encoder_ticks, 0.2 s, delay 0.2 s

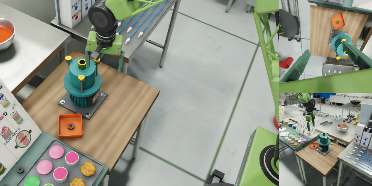R joints -5 29 107 0 45 72, 785 61 367, 0 0 -100, 92 39 0, 104. Torso joints 681. Base. Camera 417 723 1190, 19 -59 -78, -88 -45 12
1994,2375,3263,2049,2555,2865,104,681,0,0,2048

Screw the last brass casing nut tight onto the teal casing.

done
